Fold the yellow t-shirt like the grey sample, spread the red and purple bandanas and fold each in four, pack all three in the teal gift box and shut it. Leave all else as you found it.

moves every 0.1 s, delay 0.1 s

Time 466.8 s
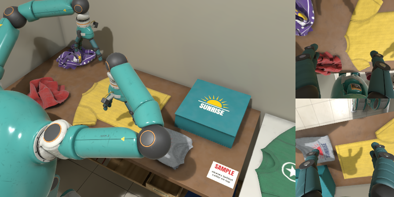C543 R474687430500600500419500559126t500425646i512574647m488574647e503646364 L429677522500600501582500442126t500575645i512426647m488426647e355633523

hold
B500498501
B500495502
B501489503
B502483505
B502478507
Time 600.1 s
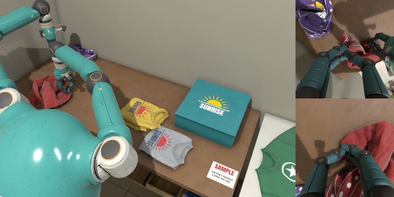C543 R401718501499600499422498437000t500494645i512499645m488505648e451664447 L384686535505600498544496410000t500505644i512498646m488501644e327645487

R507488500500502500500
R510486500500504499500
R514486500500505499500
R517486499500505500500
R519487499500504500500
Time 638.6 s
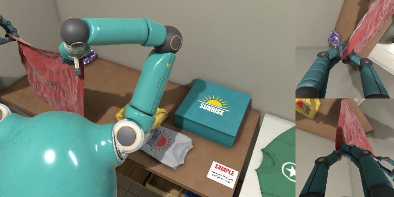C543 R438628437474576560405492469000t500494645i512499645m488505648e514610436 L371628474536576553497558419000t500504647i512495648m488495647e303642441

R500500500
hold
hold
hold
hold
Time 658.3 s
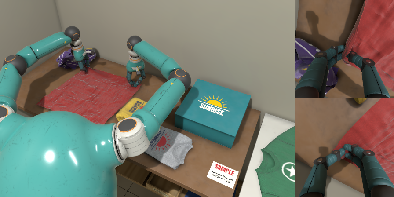C543 R485720517499600500404499472002t500489645i512508645m488508646e530669459 L414718547508598515494516401003t500510645i512490646m488489646e356671486

Li500490500
Li500496500
hold
hold
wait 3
L501500502501501500500
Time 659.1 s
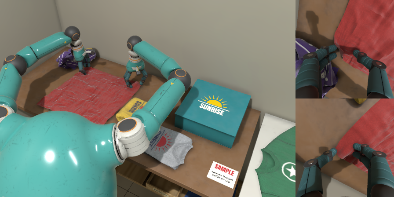C543 R485720517499600500404499472039t500471646i512528646m488527647e530669459 L414718547508598515494516401040t500529646i512472646m488472646e356671486

L501501503502503500500
L502501504502504500500
L502501505502504499500
L502501506502504499500
L502501506503504500500
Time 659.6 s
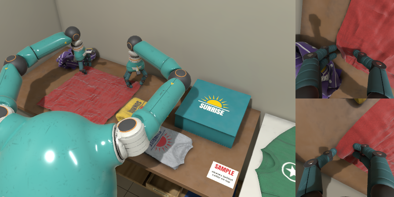C543 R485720517499600500404499472039t500471646i512528646m488527647e530669459 L415719549510598518488519402040t500529646i512472646m488472646e356671486

R500499500500499500500 L503500505503504500500
R500497500500498500500 L503500506502504499500
R500495500500497500500 L504500507502504499500
R500495500500496500500 L504500507503503500500
R501494500500496500500 L504500508503503500500
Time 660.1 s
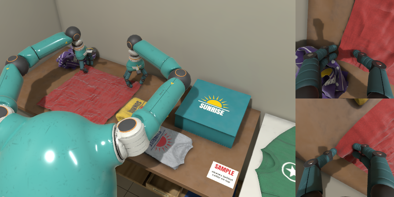C543 R485719517500600500405499469039t500471646i512528646m488527647e530669459 L416719553512597521481523405040t500529646i512472646m488472646e357672486

R501494500500496500500 L504500510502503500500
R500494500500495499500 L504500511502503499500
R500494500500493499500 L505499511503503499500
R500495500501490500500 L505499510503503500500
R500496500500486500500e501494498 L505499510503503500500
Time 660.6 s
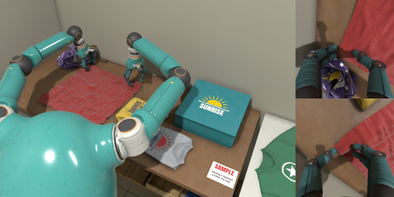C543 R485716517500600500409500458039t500471646i512528646m488527647e530667459 L419719558514596525476528407040t500529646i512472646m488472646e361672487

R500496500500484500500e500494499 L505500510503503500500
R499495500500483500500 L504499509503502499500
R500496499500483500500 L504499508502503499500
R500497500500484500500 L503498507502503500500
R500497500500485500500 L503494506501502501500
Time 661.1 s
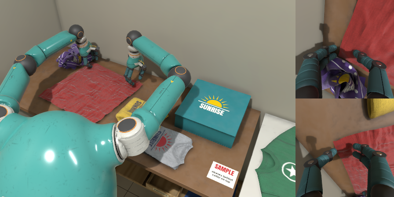C543 R485713516500600500426500433040t500471646i512528646m488527647e530665458 L421718563516594528471532410040t500529646i512472646m488472646e366671487

R499497499500485500500 L503490505500502501500
R499498499500487500500 L503489503500503501500
R499499499500488500500 L501490502499503502500
R499499499500489500500 L500492500497503502500
R500499499500491500500 L498494498497503503500
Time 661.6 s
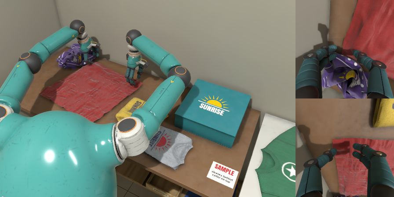C543 R484712516500600500446500416040t500471646i512528646m488527647e530665459 L422713565515595527466531411040t500529646i512472646m488472646e372668487

R500500500500494500500 L496495496497503503500
L495495494496504503500
L494496492496504503500
L493497491496503503500
L492497489496503503500
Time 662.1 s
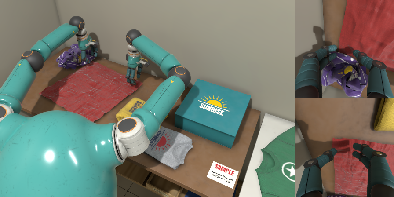C543 R484712516500600500452500412040t500471646i512528646m488527647e530665459 L420711562512597519458522412040t500529646i512472646m488472646e376666486

L491497488496503503500
L490499487497503503500
L489500486497503503500
L492500489497502502500
hold
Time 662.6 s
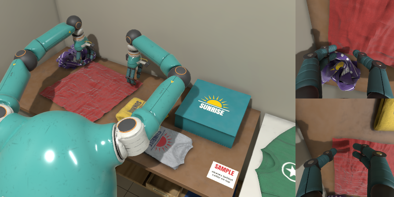C543 R484712516500600500452500412040t500471646i512528646m488527647e530665459 L414710555507599513453515413040t500529646i512472646m488472646e369665487

L500500499
L500500500
hold
B505498498
B516494493
B528490489
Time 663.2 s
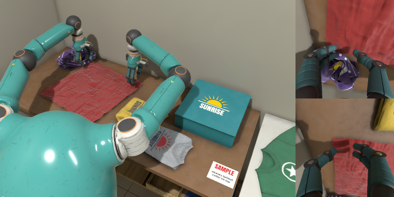C543 R485712516500600500452500412040t500471646i512528646m488527647e530665459 L414709554507599512452514413040t500529646i512472646m488472646e368665487

B531488488
B523491491
hold
hold
hold
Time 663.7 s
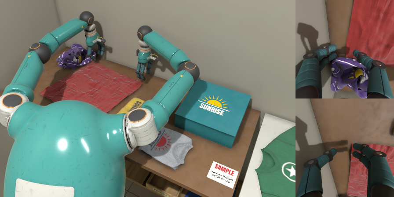C543 R496713526500600500449500414040t500471646i512528646m488527647e539666467 L428710567507599511449513415040t500529646i512472646m488472646e378665501

hold
hold
hold
hold
R497500497 L498501499499499500500
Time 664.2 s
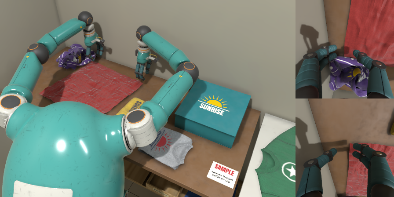C543 R495712525500600500449500414040t500471646i512528646m488527647e539665466 L426710565507599511450514415040t500529646i512472646m488472646e378665500

R494501495500501500500 L495502499498499501500
R492501493 L493503498498498501500
R491501492499502500500 L493503498498498501500
R491502492 L492504498498498502500
R491503492500502500500 L493505498497498502500
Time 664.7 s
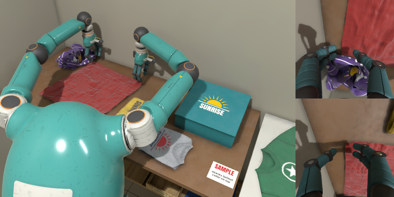C543 R492713522500600500447500415040t500471646i512528646m488527647e539666466 L424711565506599509452511413040t500529646i512472646m488472646e377665500

R491503492500502501500 L493506498497497502500
R492504493499502501500 L494506498497497502500
R494505494499502500500 L495507499497498502500
R495505495 L497508499497498501500
R496506497500501500500 L498508500
